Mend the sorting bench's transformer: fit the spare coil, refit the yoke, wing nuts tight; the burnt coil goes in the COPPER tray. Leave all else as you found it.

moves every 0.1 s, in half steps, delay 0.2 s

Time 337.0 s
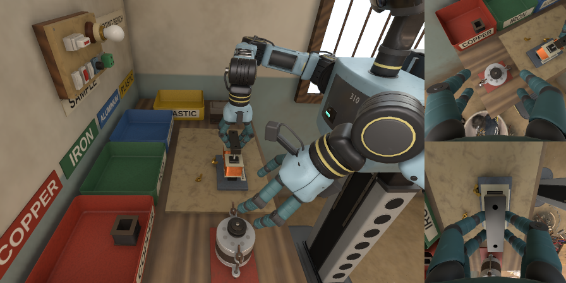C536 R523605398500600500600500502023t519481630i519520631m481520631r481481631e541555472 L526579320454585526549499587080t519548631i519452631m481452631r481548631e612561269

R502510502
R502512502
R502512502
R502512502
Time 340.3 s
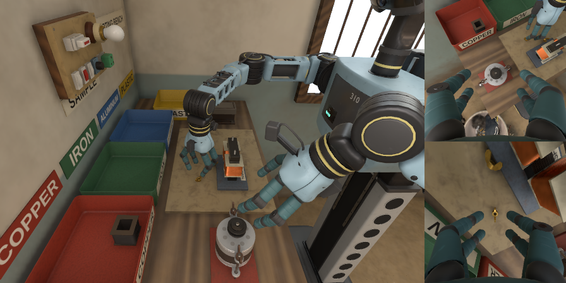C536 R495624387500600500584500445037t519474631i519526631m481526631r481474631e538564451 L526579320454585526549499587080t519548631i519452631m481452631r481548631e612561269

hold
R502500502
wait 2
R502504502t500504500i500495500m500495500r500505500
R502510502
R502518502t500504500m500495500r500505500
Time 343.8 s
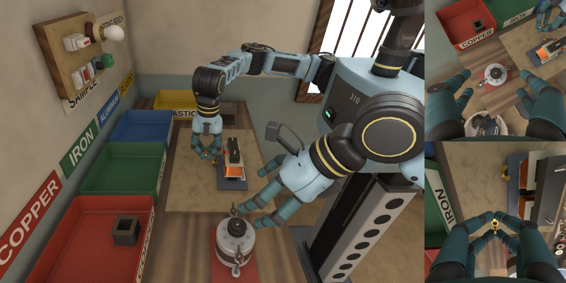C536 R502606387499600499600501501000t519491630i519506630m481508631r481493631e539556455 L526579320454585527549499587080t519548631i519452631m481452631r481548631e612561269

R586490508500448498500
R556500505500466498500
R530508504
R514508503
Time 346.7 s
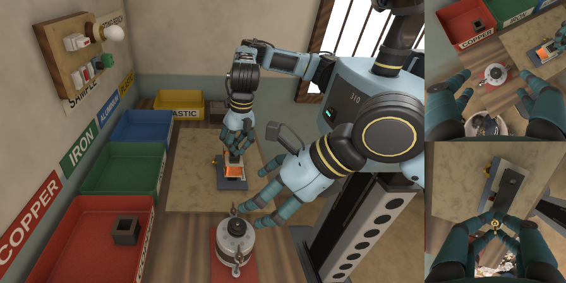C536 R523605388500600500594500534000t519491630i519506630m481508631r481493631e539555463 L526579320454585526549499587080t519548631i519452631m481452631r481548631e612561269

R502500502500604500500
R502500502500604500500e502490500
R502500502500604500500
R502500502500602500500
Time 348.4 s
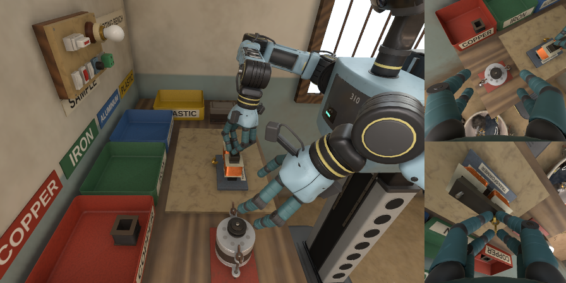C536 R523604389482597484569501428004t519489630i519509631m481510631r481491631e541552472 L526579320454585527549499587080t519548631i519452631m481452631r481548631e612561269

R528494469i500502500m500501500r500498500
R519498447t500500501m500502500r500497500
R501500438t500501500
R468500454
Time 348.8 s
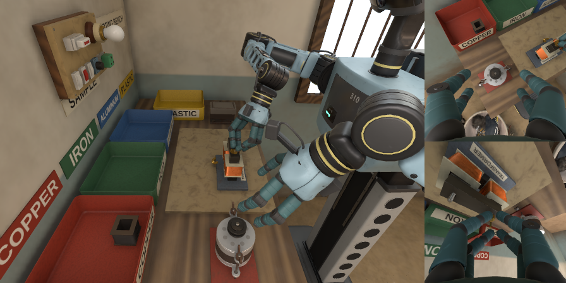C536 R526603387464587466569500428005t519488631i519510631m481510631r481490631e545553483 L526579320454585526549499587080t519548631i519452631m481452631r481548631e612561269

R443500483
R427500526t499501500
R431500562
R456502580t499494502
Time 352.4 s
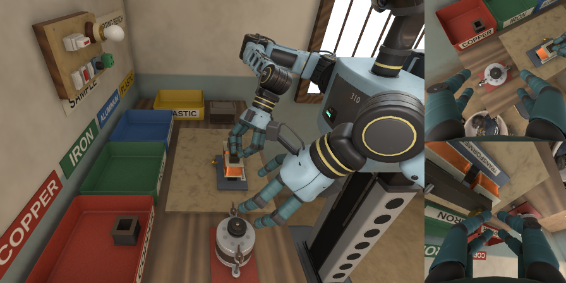C536 R525603381464587466569500428007t519488631i519511631m481512631r481488631e543554477 L526579320454585526549499587080t519548631i519452631m481452631r481548631e612561269

R443498547
R458494540506500496500t499492502
R479484525513496489500t500493502
R503476510527486481500t500498501
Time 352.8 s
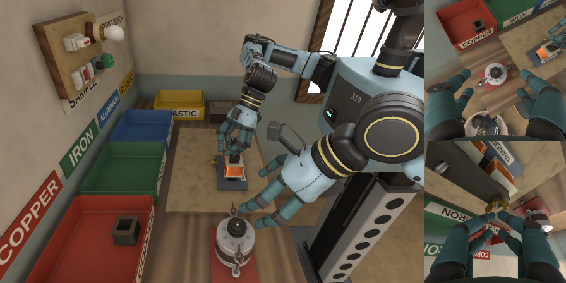C536 R516603385464587466569500428005t518491630i519512631m481512631r481488631e543554479 L526579320454585526549499587080t519548631i519452631m481452631r481548631e612561269

R522476503539470476500
R534486504547454472500
R540496506550444469500
R538504508546444468500
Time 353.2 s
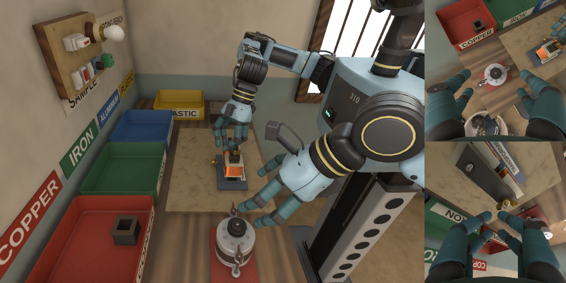C536 R516600387476594477576503435009t518487631i519512631m481512631r481488631e543552476 L526579320454585526549499587080t519548631i519452631m481452631r481548631e612561269

R534506508536452472500
R524504505523468481500
hold
hold
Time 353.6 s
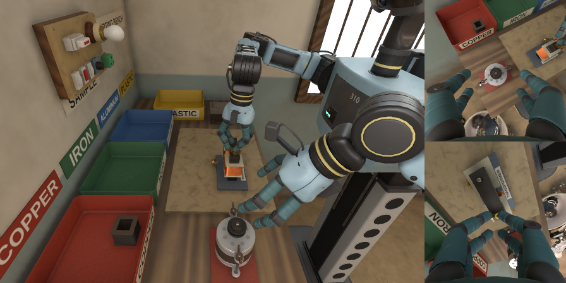C536 R522601388497600497592501461009t518487632i519512631m481512631r481488631e540550466 L526579320454585526549499587080t519548631i519452631m481452631r481548631e612561269

hold
R502500502500500500500
R502500502
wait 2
R502510502t500506500i500495500m500495500r500504500
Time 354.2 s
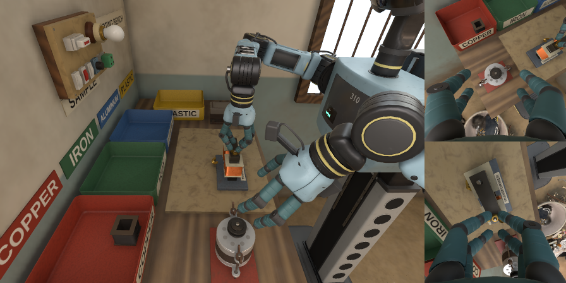C536 R523601388500600500594500465009t518487632i519512631m481512631r481488631e540550463 L526579320454585526549499587080t519548631i519452631m481452631r481548631e612561269

R502520502
R502526502500508500500t500506500i500494500m500495500r500504500
R502524502500518500500t501505499i500495500m500495500r500505500
R502516504500538500500t501502499i500498499m500498500r500503500e500500500
R502508502500560500500t500505498i500493497m500494498r500505498e502494502
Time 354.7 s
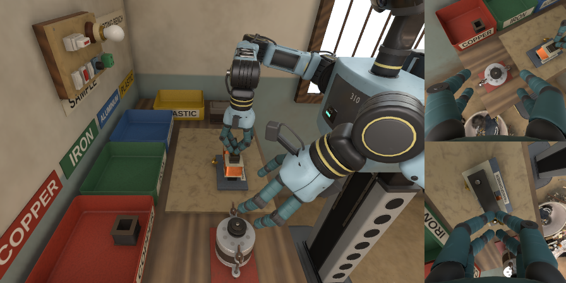C536 R523604388500600500593500465000t518493632i519508631m481508631r481491631e540551463 L526579320454585526549499587080t519548631i519452631m481452631r481548631e612561269

R502502502500592500500t500505498e502488498
R504500502500620500500
R502500502500638500500
R502500502498646500500e504484500
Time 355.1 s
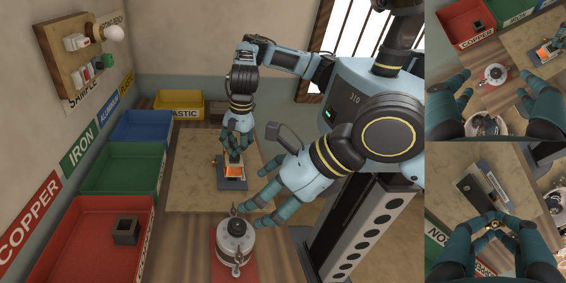C536 R523606388500600500579500439000t519494631i519507631m481506631r481493631e540551463 L526579320454585526549499587080t519548631i519452631m481452631r481548631e612561269

R502500502498650500500
R502498502500650500500i500494497
R502498502500650500500t500504498e504482496
R502498502500650500500
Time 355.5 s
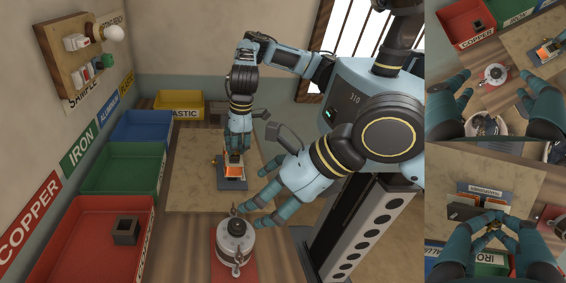C536 R523606388500600500511500401000t519494631i519507631m481506631r481493631e540549463 L526579320454585526549499587080t519548631i519452631m481452631r481548631e612561269

R502498502498650500500t500503498i500495497
R502500504500650500500i500495498e506480498
R502500502500650500500m500496498
R504498502500648500500i500496498
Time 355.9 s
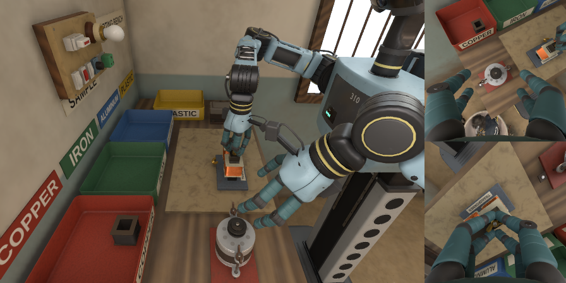C536 R523606388500600500433500426000t519494631i519506631m481506631r481493631e541546463 L526579320454585526549499587080t519548631i519452631m481452631r481548631e612561269

R504498502500640502500t500503499e508476496
R504498502498628502500
R502498502500616500500r500502499
R502498502498606500500
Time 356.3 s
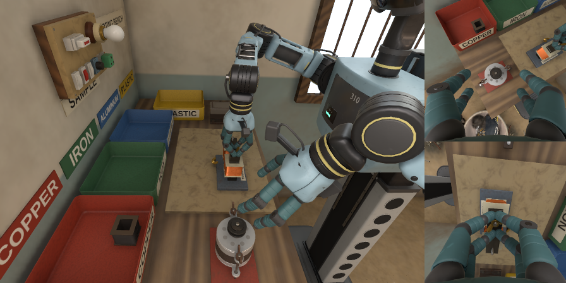C536 R523606388500600500400500499000t519494631i519506631m481507631r481494630e542543462 L526579320454585526549499587080t519548631i519452631m481452631r481548631e612561269

R502498502500588500500t500503499e506484494
R502498502500570500500m500496498
R502498502500546500500t500502499i500497499
Rr500501499
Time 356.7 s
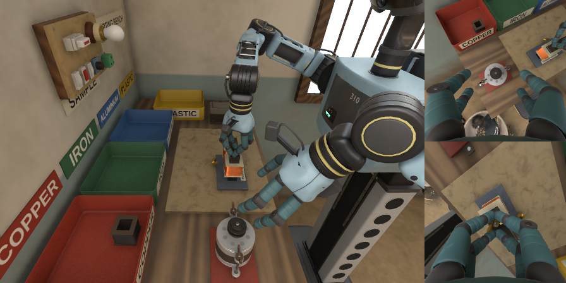C536 R523606388500600500417500556000t519494631i519506630m481507631r481495630e543540462 L526579320454585526549499587080t519548631i519452631m481452631r481548631e612561269

hold
hold
Rm500496498
Ri500498499
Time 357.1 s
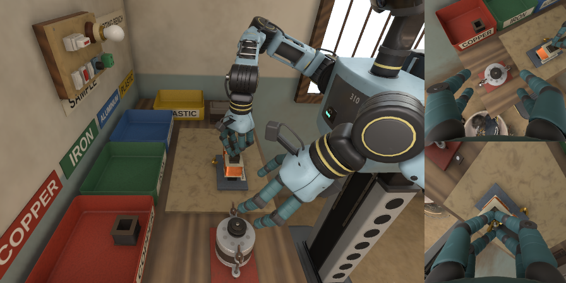C536 R523606388500600500428500570000t519493631i519506630m481507631r481494630e544539461 L526579320454585526549499587080t519548631i519452631m481452631r481548631e612561269

R504498502500500500500
R504496502500490500500r500501499
R504488502500478500500i500498498
R502476502500466500500
R495466510500468500500
R485462519t500502499
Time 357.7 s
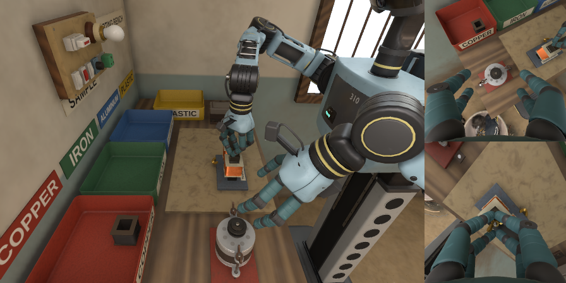C536 R523606388500600500425500566000t519493631i519506631m481507631r481494630e544539461 L526579320454585526549499587080t519548631i519452631m481452631r481548631e612561269

R464470540500508500500i500497499
R439490563500540500500e506496534
R424516578500566500500
R420544582500580500500
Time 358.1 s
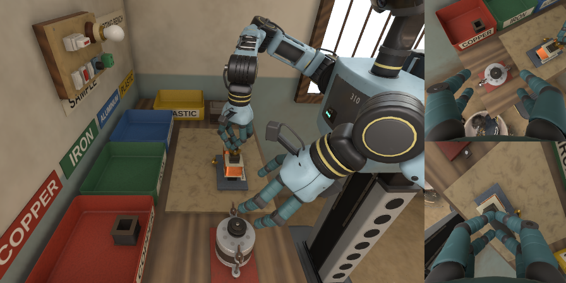C536 R520600391500600500417500556000t519494631i519507630m481506631r481493630e544538463 L526579320454585526549499587080t519548631i519452631m481452631r481548631e612561269

R432574571500580500500
R449602553500574502500
R468616534500560502500e486542503
R483612521500544502500
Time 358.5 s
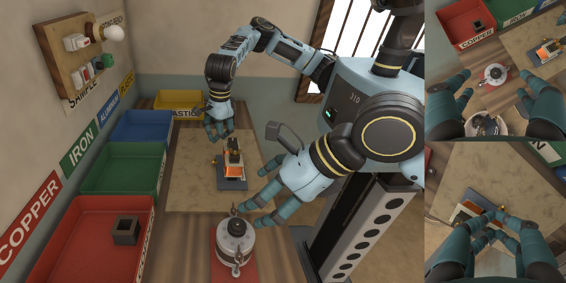C536 R508605403501600500445501583000t519494631i519507630m481506631r481493630e544540470 L526579320454585526549499587080t519548631i519452631m481452631r481548631e612561269

R493590512500528502500
R500560506
R502534502r500503499
hold
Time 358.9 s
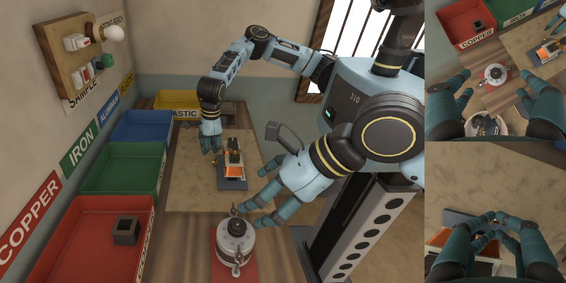C536 R503623407500600500471500596000t519494631i519507630m481506631r481493630e542547470 L526579320454585526549499587080t519548631i519452631m481452631r481548631e613561269

hold
R502500502
hold
hold
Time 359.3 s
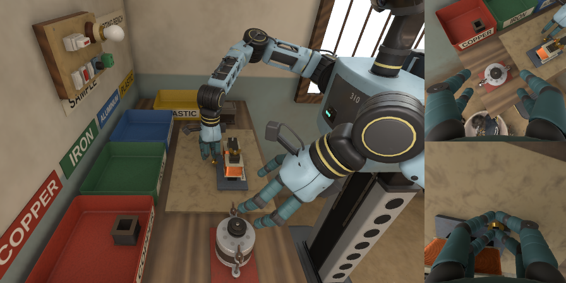C536 R503628407500600500474500596000t519494631i519507630m481506631r481493630e541549470 L526579320454585526549499587080t519548631i519452631m481452631r481548631e613561269

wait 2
R500502502
R498506502t500502499
R496512500
R492516500m500496499
R492516500m500496498
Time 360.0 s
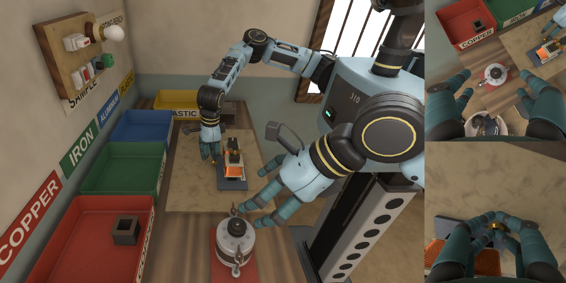C536 R503628407500600500473500596000t519494630i519507630m481506631r481493630e541549470 L526579320454585526549499587080t519548631i519452631m481452631r481548631e613561269

R494514502
R498512502
R500512502500500500500
R502510502
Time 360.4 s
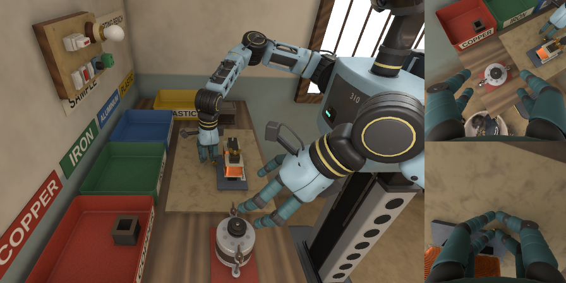C536 R501631407500600500473500596000t519494630i519507630m481506630r481493630e541551469 L526579320454585526549499587080t519548631i519452631m481452631r481548631e613561269

R500508502
hold
R496502502
R496502500
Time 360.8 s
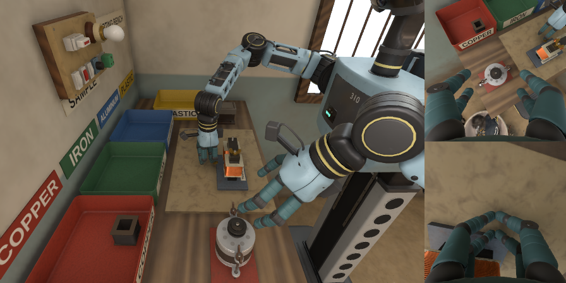C536 R501633407500600500473500596000t519494630i519507630m481506630r481493630e540552468 L526579320454585526549499587080t519548631i519452631m481452631r481548631e613561269

R494504500
R494504500
R494504500
R494502500
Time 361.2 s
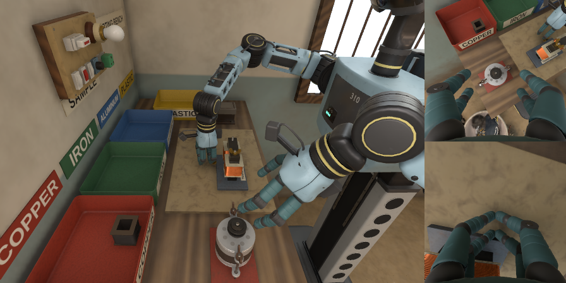C536 R500633407500600500473500596000t519494630i519507630m481506630r481493630e540553468 L526579320454585526549499587080t519548631i519452631m481452631r481548631e613561269

R494502500
R494502500
R494502500
R492500500
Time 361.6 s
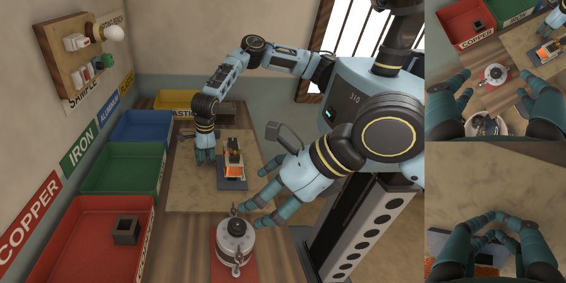C536 R499634407500600500473500596000t519494630i519507630m481506630r481493630e540554466 L526579320454585526549499587080t519548631i519452631m481452631r481548631e613561269

R488496499
R490488499i500496499
R494482500
R498482500
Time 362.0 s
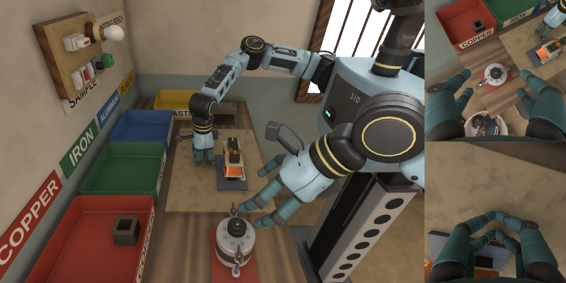C536 R497634406500600500473500596000t519494630i519507630m481506630r481493630e540555465 L526579320454585526549499587080t519548631i519452631m481452631r481548631e613561269

hold
hold
hold
hold
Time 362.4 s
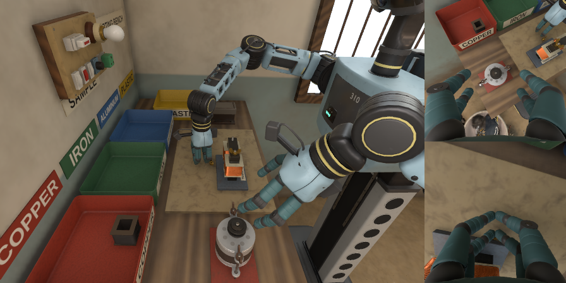C536 R496632406500600500473500596000t519494630i519507631m481506630r481493630e540554465 L526579320454585526549499587080t519548631i519452631m481452631r481548631e613561269

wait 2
R504494502500498500500t500500499i500498498m500498499r500501499
R504488502500496498500t500493500i500506500m500506500r500494500
R504480502502482496500t500485501i500515501m500514501r500487501e502490494
R506476504502464492500t500484501i500517501m500516501r500485501e500494492
R508478504501434486500i500512501m500512501r500489501e499502488
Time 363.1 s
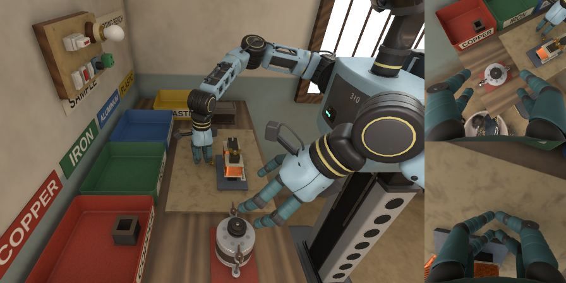C536 R496631406501600500472500596003t519490630i519509630m481508630r481491630e540554465 L526579320454585526549499587080t519548631i519452631m481452631r481548631e613561269

R512482505499410478500t500496500m500506500e497514484
R514488505495392474500i500501500r500498500e491524474
R516492505494384470500t500501500e494528470
R516494505488380467500e494528466
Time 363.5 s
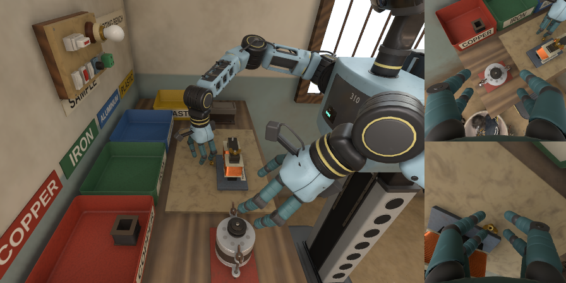C536 R498627406509600502439503579030t519477631i519523631m481522631r481478631e540553464 L526579320454585526549499587080t519548631i519452631m481452631r481548631e612561269

R516494505484380467500
R516494505480386467500m500499500
R516494507478398469500t500501500i500499500r500501500
R514496505481420475500
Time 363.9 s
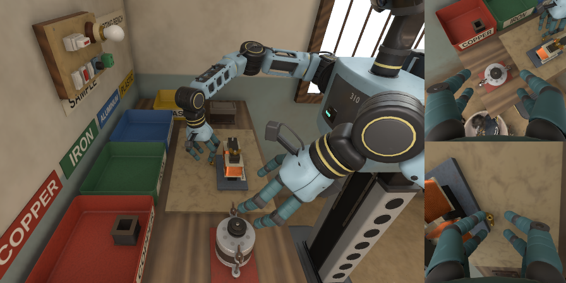C536 R500626407524597507405522524029t519478631i519523631m481522631r481478631e539557459 L526579320454585526549499587080t519548631i519452631m481452631r481548631e612561269

R510496505485444481500
R506498504493468490500
hold
hold
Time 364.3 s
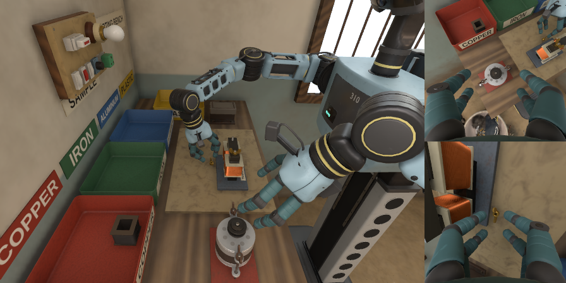C536 R502625407534594509409535479028t519478631i519522631m481521631r481479631e538561455 L526579320454585526549499587080t519548631i519452631m481452631r481548631e613561269

R502500502500498500500
hold
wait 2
R504504502t500505500i500494500m500495500r500505500
R506512502498502500500
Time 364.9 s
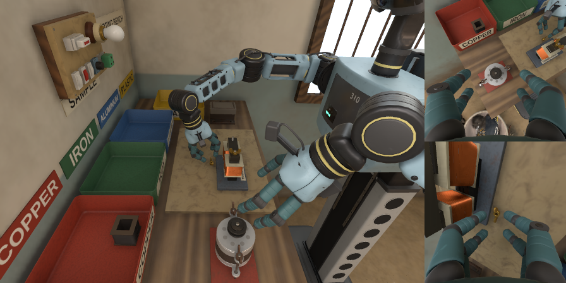C536 R502626407535593510410536475028t519478631i519522631m481521631r481479631e538562454 L526579320454585526549499587080t519548631i519452631m481452631r481548631e613561269

R510524503t500505500i500494500m500495500r500505500
R512532503t500505500i500494500m500495500r500505500
R514532503t500505500i500494500m500495500r500505500
R512530505500502500500t500505500i500494500m500495500r500505500
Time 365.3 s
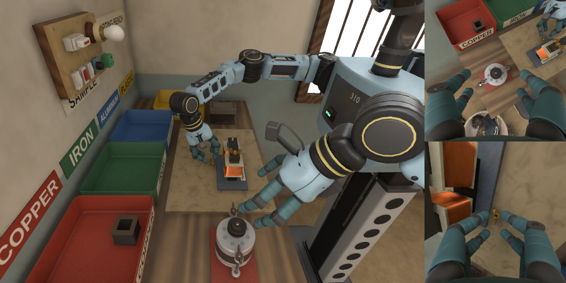C536 R503628407535593509410536475017t519484631i519516631m481517631r481483631e538563455 L526579320454585526549499587080t519548631i519452631m481452631r481548631e613561269

R510522503t500505500i500494500m500495500r500505500
R508516502t500505500i500494500m500495500r500505500
R506508502t500501500i500494500m500495500r500503500
Ri500498500m500495500r500499500
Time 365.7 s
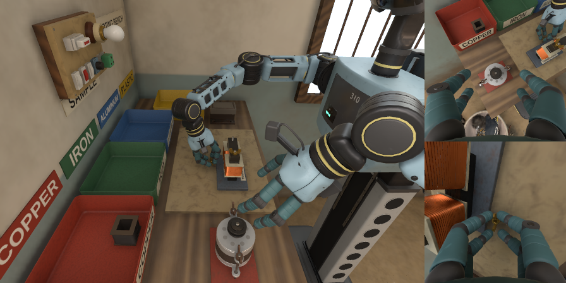C536 R504633408535593509410536476004t519490631i519509631m481511631r481489631e538565456 L526579320454585526549499587080t519548631i519452631m481452631r481548631e613561269

Rt500502499i500498499m500499499r500502499
Rt500506498i500493497m500495498r500508497
Rt500509496i500489494m500491495r500514494
Rt500509496i500488494m500490495
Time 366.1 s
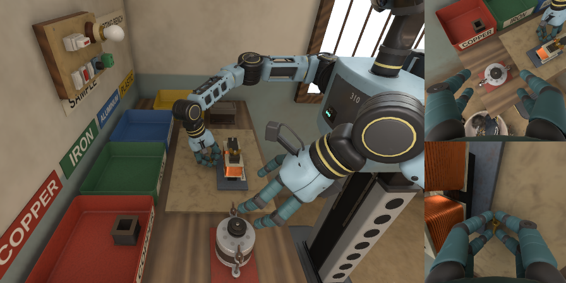C536 R505633408535593509410536476001t519490631i519507632m481508631r481490631e538566456 L526579320454585526549499587080t519548631i519452631m481452631r481548631e613561269

Rr500511495
Rm500490495
R502498502
R500494502
R496484502e498488494
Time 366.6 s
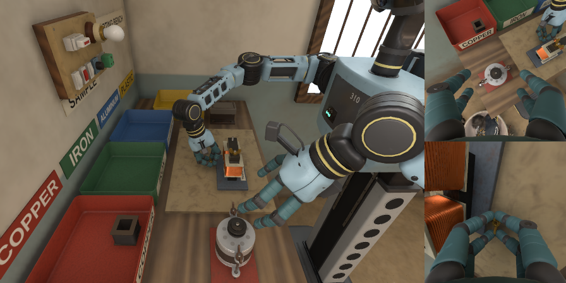C536 R505634408535593509410536476000t519492631i519506631m481508631r481492631e538566456 L526579320454585526549499587080t519548631i519452631m481452631r481548631e613561269

R492470500
R488458497
R486452497
R486456497
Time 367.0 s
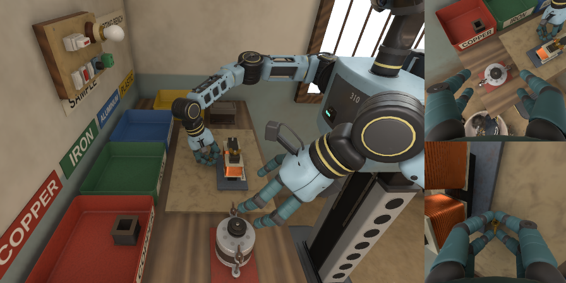C536 R504632408535593509410536476000t519492631i519506631m481508630r481492630e538564455 L526579320454585526549499587080t519548631i519452631m481452631r481548631e613561269

R490464499
R494476500
hold
hold
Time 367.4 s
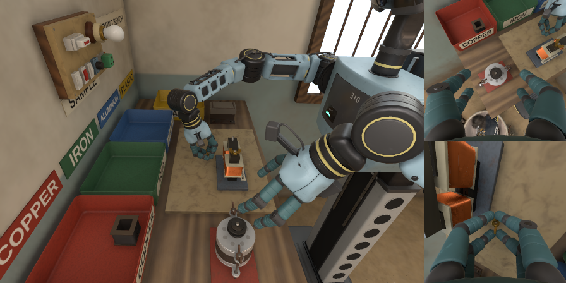C536 R501625407535593509410536476000t519492631i519506631m481508630r481492630e538562453 L526579320454585526549499587080t519548631i519452631m481452631r481548631e613561269

hold
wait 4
R500502504498500508500
R498506504495500514500
R494512506493500528500
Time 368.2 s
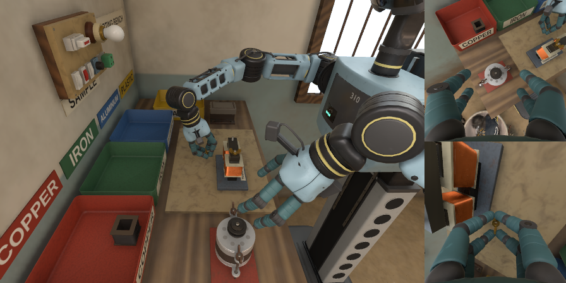C536 R501623407535593509410536476000t519492631i519506631m481508630r481492630e538561452 L526579320454585526549499587080t519548631i519452631m481452631r481548631e613561269

R490518505490500538500e505480560
R486524507488500545500e507478566
R488528505488500543500
R492530504490500536500
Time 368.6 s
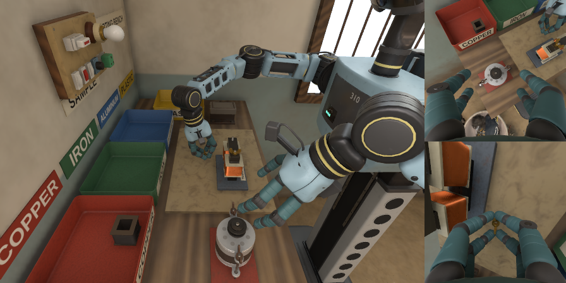C536 R499625407523597506406524475000t519492631i519506631m481508630r481492630e538560459 L526579320454585527549499587080t519548631i519452631m481452631r481548631e613561269

R496530502493500524500
R498524502
R500518502
R500510502498500502500
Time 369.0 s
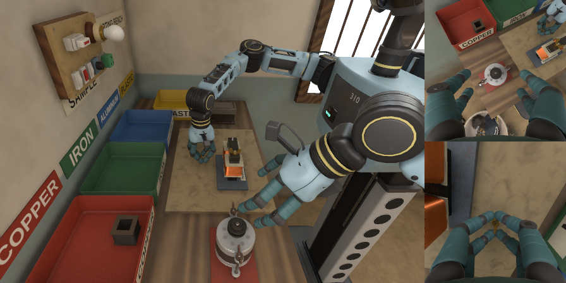C536 R497630407502600501403502474000t519492631i519506631m481508630r481492630e539558467 L526579320454585526549499587080t519548631i519452631m481452631r481548631e613561269

hold
hold
hold
hold
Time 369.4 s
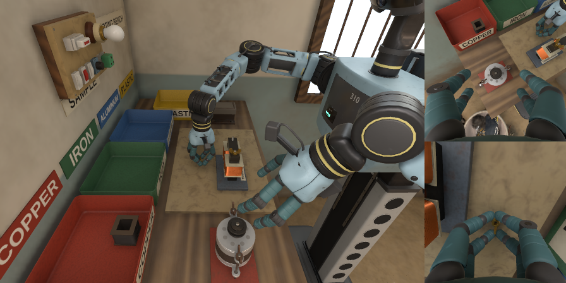C536 R496633407500600500403500474000t519492631i519506631m481508630r481492630e540559468 L526579320454585526549499587080t519548631i519452631m481452631r481548631e613561269

R502500502
R502502502
R502504502
R502504502
R502504502
R502504502
